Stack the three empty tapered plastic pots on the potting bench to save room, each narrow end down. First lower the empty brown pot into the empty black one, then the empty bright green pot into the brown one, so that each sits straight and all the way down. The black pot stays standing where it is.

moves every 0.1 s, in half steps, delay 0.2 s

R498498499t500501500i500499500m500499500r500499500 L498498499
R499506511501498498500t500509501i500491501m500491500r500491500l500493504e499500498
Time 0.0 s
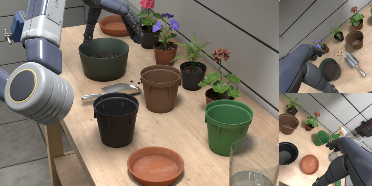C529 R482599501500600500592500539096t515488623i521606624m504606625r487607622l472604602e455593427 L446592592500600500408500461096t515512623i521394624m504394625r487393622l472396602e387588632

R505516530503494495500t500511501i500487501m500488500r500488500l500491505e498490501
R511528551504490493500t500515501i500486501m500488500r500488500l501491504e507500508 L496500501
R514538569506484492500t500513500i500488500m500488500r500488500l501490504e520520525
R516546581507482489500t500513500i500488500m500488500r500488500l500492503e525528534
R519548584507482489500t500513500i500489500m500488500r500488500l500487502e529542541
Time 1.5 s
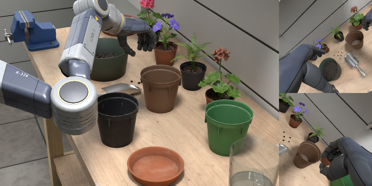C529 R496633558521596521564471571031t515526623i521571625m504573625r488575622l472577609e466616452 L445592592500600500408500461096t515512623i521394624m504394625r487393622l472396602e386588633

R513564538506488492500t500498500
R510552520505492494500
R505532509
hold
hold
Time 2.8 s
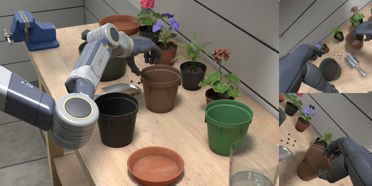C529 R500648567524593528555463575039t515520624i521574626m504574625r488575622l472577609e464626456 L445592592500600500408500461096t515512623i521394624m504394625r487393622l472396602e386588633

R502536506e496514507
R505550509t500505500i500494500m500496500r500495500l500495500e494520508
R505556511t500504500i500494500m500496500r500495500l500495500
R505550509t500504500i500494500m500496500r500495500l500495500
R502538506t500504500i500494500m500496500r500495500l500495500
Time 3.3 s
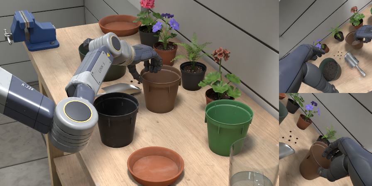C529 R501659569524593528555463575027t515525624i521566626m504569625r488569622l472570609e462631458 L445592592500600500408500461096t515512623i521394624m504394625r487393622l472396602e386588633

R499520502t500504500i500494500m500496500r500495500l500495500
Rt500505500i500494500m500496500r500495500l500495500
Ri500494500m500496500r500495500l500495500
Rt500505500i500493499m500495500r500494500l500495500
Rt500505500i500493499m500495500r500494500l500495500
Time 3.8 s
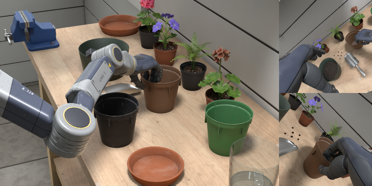C529 R501664570524593528555463575015t515531624i521558626m504564625r488561622l472563609e461634459 L445592592500600500408500461096t515512623i521394624m504394625r487393622l472396602e387588632

Rt500505500m500495500r500494500l500495500
Rt500500499i500500499m500495500r500494500l500495500
Rt500500499i500500499m500495500l500495500
Rm500495500
Ri500501500m500495500l501500500
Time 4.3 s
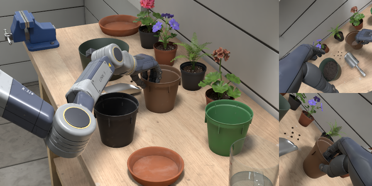C529 R502664570524593528555463575006t515534624i521553625m504555625r488552622l472555609e461634459 L445592592500600500408500461096t515512623i521394624m504394625r487393622l472396602e387588632

Rt500505499i500499500m500500499r500498500l501499500
Rt501510497i499496499m500500499
Rt501509498i499496499l500499500
hold
R499494498t500509498i500495498l500498499
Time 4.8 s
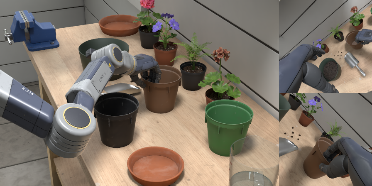C529 R501664570524593528555463575002t516536624i521554625m504553624r488550622l473554610e461634459 L445592592500600500408500461096t515512623i521394624m504394625r487393622l472396602e387588632

R499474498t500510496i500493497m500499499
R498448499
R494418495500496500500t500512496i500491497m500498499r500499500e520450496
R490398488500494500500t500513496m500498500e522436489
R484392474499492498500t500514496i499489497m500498500e516438476
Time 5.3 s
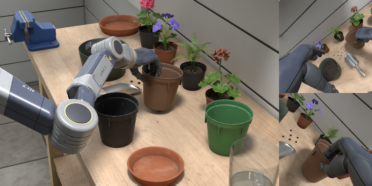C529 R501654570523593528554464576001t516537623i521554625m504552623r488549622l472553609e463628459 L446592592500600500408500461096t515512623i521394624m504394625r487393622l472396602e386588633

R476398461501488498500t500516495i499489496m500498500e508446462
R466414441502488499500t500516494e497458447
R455432426500488500500t500517494i499488495m500498500r500498500e486474431
R447456413500488500500e473492423
R445476408500488500500e461504411
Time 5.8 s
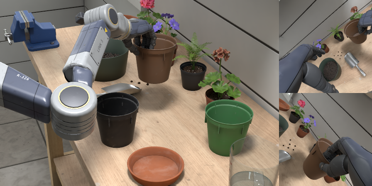C529 R495631560522593530547463580000t516537624i522553626m504549623r487549622l473554609e465616450 L445592592500600500408500461096t515512623i521394624m504394625r487393622l472396602e386588633

R442490404500488500500m500499499r501497498
R442498404501488502500
R443502406501488502500
R447502412500488500500e427526430
R456502430e436520446
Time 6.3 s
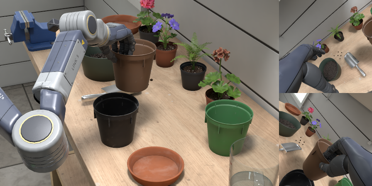C529 R479626532518593533537463585000t516537624i522553626m504548623r488547622l473553609e449620422 L445591592500600500408500461096t515512623i521394624m504394625r487393622l472396602e387588632

R469500451500496500500t499518494i498487495r500499499l500499500e452516466
R482500476 L498500501
hold
hold
hold
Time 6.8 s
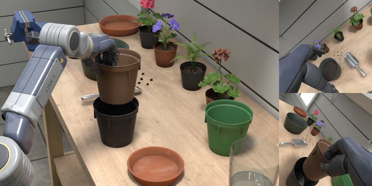C529 R472627521517593533533463587000t516538624i520553626m504549623r488548622l473553609e438624413 L445592592500600500408500461096t515512623i521394624m504394625r487393622l472396602e387588632

hold
hold
hold
R496498499t499517493i500486494
hold
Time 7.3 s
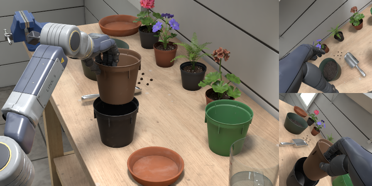C529 R472627521517593533534463587000t516538624i520553626m504549623r487548621l473553609e438624414 L445592592500600500408500461096t515512623i521394624m504394625r487393622l472396602e387588632

hold
hold
R496518499502500499500
R494540502
R492556502503500497500
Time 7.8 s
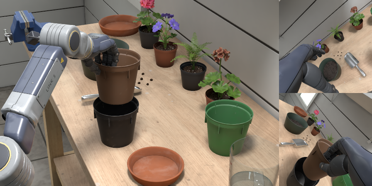C529 R472629521516593533534463587000t516537624i520553626m504549623r487548621l473554609e437625413 L446592592500600500408500461096t515512623i521394624m504394625r487393622l472396602e387588632

R492566500505500496500e456558500
R492570500e454552499
R494566500e461542503
R496552501t498517493r500499500e472532504
R498538501e480522504
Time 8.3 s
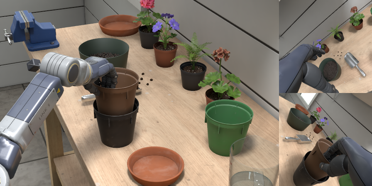C529 R470647522518592536533460586000t516537624i520553626m504549623r487548621l473554609e427639414 L445591592500600500408500461096t515512623i521394624m504394625r487393622l472396602e387588632

R498528499
R498520499
R498510499
hold
hold
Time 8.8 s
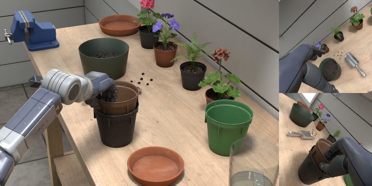C529 R470654522518592536533460586000t515537624i520553626m504549623r487548622l473554609e423643414 L446592592500600500408500461096t515512623i521394624m504394625r487393622l472396602e387588632

hold
R496498501t499509497i500493497m501500500l500499500
R496498501500502500500t500501500i500499500m500499500r500499500l500499500
Rt500499500i500502500m500502500r500502500l500502500
Rt500498500i500503500m499503500r500503500
Rt500497500i500504500m500505500r500505500l501503500
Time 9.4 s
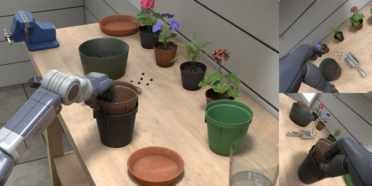C529 R470654522518592535534460585000t516536624i521554626m504549624r487548622l473553610e422643414 L446592592500600500408500461096t515512623i521394624m504394625r487393622l472396602e387588632

Rt499492500i500510500m500511501r501507499l500508500
Rt499484499i500517499m500518501r500522500l500517500
Rt500486500i500516500r500521500l498517500
R498500501t500491500m500513501r500515500l500513500
Rm500507501r500507500l500507500
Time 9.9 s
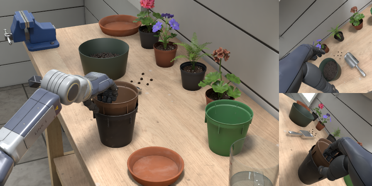C529 R470654522518592535534460585026t515525624i521567625m504564624r488563622l473567610e422643414 L446592592500600500408500461096t515512623i521394624m504394625r487393622l472396602e387588632

R498500501
Rm500502500
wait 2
R496476495t500501500
R497452488
R508432485502504499500
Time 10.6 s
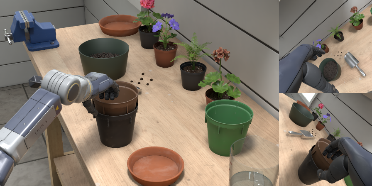C529 R470654522518592535534460585040t515519624i521574626m504574625r487575622l473577610e423643414 L446592592500600500408500461096t515512623i521394624m504394625r487393622l472396602e387588632

R526424484500510500500e539454491
R558444485498514501500e548454500
R586472489500514500500e545468510
R600494493500516500500e541482517
R601504495500518500500e538488522
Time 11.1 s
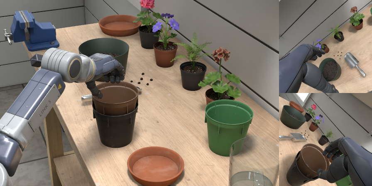C529 R480638518520592534541461583039t515520624i521574626m504574625r487575622l473577610e433632414 L445592592500600500408500461096t515512623i521394624m504394625r487393622l472396602e387588632

R601510495500518500500e539490526
R601512495498516501500e540490528
R601510495498516499500e541488532
R601510495499518498500e539488532
R599514496499518498500e540486536
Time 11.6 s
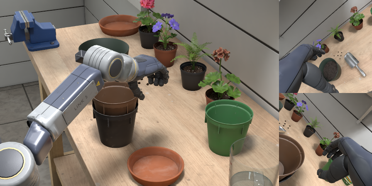C529 R505640517523592530552462576039t515520624i521574626m504574625r487575622l473577610e442630419 L446592592500600500408500461096t515512623i521394624m504394625r487393622l472396602e387588632

R599514496500516500500
R595516497498516501500
R587522497498516499500
R563526500499512498500
R538526501
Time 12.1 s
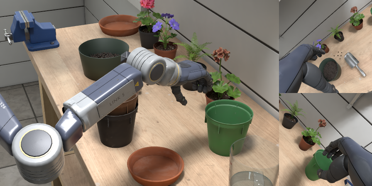C529 R536644515527593525565463567039t515520624i521574626m504574625r487575622l473577610e454626432 L446592592500600500408500461096t515512623i521394624m504394625r487393622l472396602e387588632

R516516499499502498500
hold
hold
hold
R499518502t500504500i500494499m500496500r500495500l500498500e501504504
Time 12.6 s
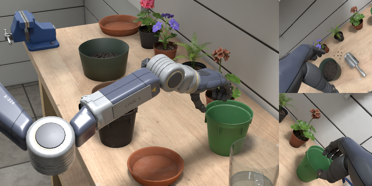C529 R544648515529593523567463564039t515520624i521574626m504574625r487575622l473577610e456627435 L446592592500600500408500461096t515512623i521394624m504394625r487393622l472396602e387588632

R502538506t500505500i500493499r500494500e500512508
R504552507t500505500m500495500l500497500e498522515
R504556507t500504500i500496500m500495500r500494500l499497500e497526518
R502550508t500504500i500496500m500495500r500494500l499497500e499522517
R502538506t500504500m500495500r500494500l500497500
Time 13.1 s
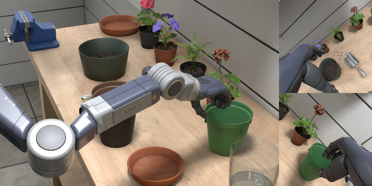C529 R545657517529593523567463564029t515525624i520568625m504569625r487569622l473574610e455631437 L446591592500600500408500461096t515512623i521394624m504394625r487393622l472396602e387588632

R501520502t500504500i501496500m500495500r500494500l500496500
Rt500504500i501496500m500495500r500494500l500495500
Rt500504500i500496500m500495500r500494500l500495500
Rt500504500i500496500m500495500r500494500l500494500
Rt500505500i500496500m500495500r500494500l500494499
